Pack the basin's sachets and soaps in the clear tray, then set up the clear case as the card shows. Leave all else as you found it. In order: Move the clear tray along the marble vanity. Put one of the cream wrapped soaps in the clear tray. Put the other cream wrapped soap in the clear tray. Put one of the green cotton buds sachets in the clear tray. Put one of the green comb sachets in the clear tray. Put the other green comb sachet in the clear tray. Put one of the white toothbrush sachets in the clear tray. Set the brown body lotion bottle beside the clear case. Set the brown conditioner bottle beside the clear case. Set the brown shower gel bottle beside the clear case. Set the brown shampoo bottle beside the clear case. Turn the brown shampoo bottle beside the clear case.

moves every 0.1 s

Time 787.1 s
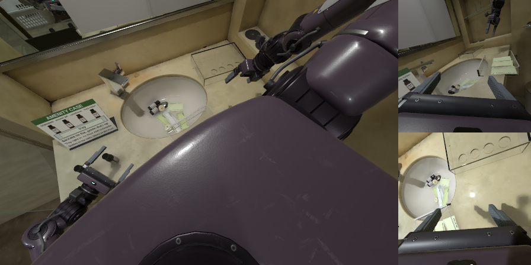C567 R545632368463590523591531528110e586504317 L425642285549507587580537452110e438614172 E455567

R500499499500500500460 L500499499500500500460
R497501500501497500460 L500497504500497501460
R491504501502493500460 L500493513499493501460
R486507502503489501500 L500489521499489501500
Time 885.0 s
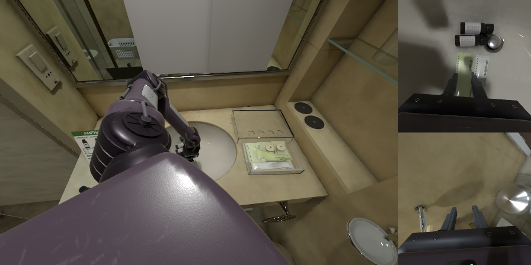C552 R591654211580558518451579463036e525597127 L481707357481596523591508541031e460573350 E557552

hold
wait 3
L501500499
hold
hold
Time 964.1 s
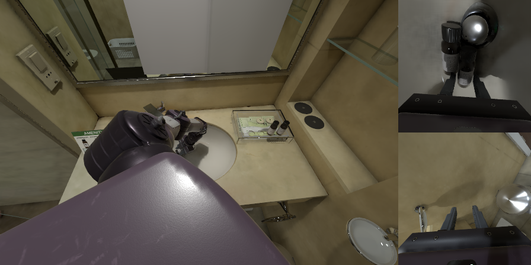C552 R591654211580558518451579463036e525597127 L467718377447585501547530417040e480601336 E557552

L506500504
L504500502
L502499500
hold
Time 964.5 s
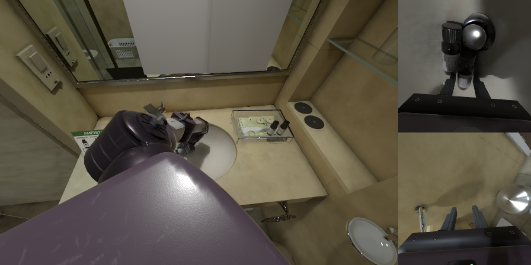C552 R591654211580558518451579464036e525597127 L469718378447585501547531417040e485602334 E557552

hold
L499499499500500500484
hold
hold
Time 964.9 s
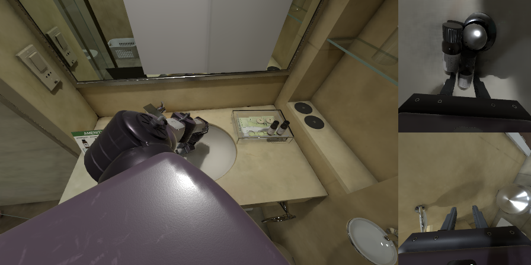C552 R591654211580558518451579464036e525597127 L468718378447585501547530417040e485602334 E557552

hold
L500499499
hold
hold
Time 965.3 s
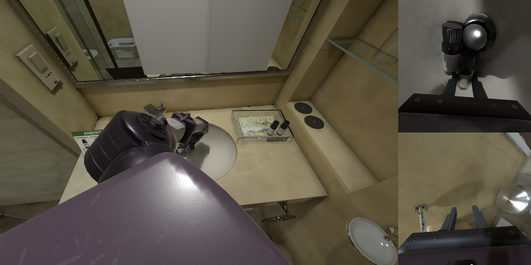C552 R591654211580558518451579464036e525597127 L468718378447585501547530417032e485603334 E557552

hold
hold
hold
L502490499500500499500
L505482499500501498500
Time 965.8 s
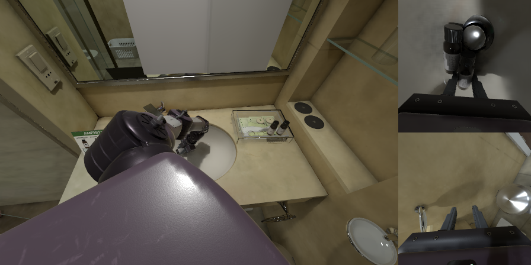C552 R591654211580558518451579464036e525597127 L469715378447585501547530417031e482601336 E557552

L508476499499503495500
L516472498498505492500
L524471498498507489500
L530472498497508486500
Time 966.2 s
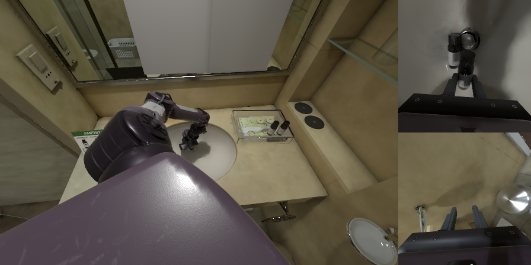C552 R591654211580557518451579464036e525597127 L478704378460592504542522412032e466589344 E557552

L533472497497509485500
L534472498497509484500
L534473498497509484500
L534473498497509484500
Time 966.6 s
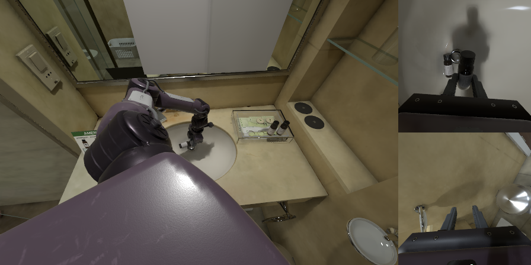C552 R591654211580557518451579463036e525597127 L492693378481598504535510407031e455578347 E557552

L534472497497510484500
L534472497497510484500
L535472497497509484500
L534471497497509484500
